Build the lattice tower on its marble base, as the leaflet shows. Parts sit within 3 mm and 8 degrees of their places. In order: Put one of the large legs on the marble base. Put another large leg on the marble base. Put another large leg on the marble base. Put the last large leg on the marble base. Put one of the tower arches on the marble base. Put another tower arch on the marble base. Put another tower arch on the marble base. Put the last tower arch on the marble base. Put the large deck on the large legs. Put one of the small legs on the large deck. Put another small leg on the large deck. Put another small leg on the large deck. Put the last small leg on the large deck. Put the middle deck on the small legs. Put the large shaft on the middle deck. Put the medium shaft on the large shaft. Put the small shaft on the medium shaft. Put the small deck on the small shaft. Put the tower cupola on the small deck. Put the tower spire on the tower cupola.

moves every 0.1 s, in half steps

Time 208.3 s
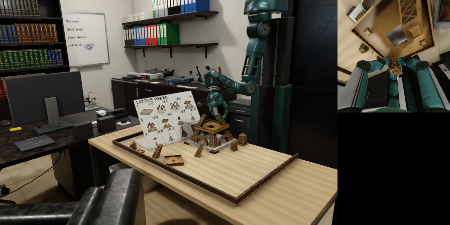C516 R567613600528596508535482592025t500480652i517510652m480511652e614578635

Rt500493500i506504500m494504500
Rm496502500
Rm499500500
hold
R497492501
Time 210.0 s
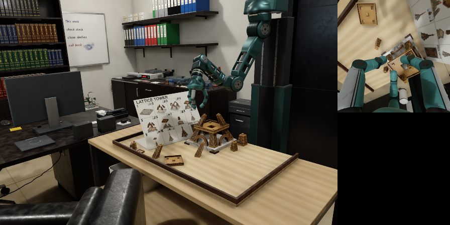C516 R529590584495600495540507591037t500473652i523513652m477514652e591568625

R396512443507482535500
R399514443505484534500
R401516444505484534500
R406516447503486533500
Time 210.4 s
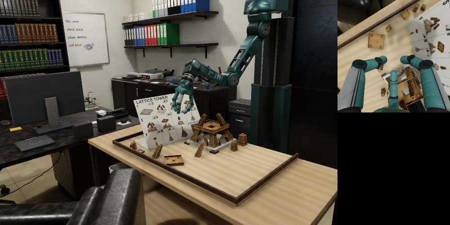C516 R506592572472596497527511596037t500473652i523513652m477513652e583561618

R413514451503488533500
R431512460504490528500
R448508470504494521500
R467506482502496515500
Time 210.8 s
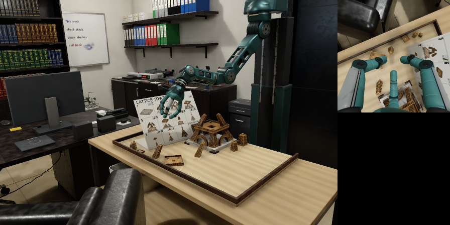C516 R490594563454589498518512598037t500473652i523513652m477513652e577554612

R481504489501496510500
R491502495
R497500498501500503500
hold
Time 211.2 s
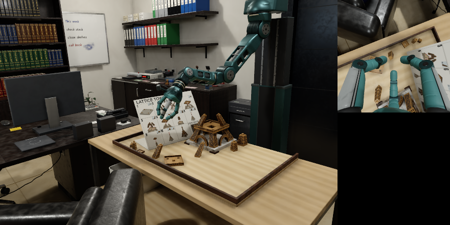C516 R487595561450587498516512598037t500473652i523513652m477513652e576553611

hold
hold
R500508500e500508500
R500522500e500522500
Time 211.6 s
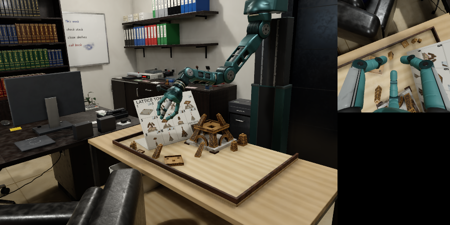C516 R487595561450586498517512598037t500473652i523513652m477513652e576554611

R500536500e500536500
R500546500e502544501
R500554500e502546501
R500554500e502544501
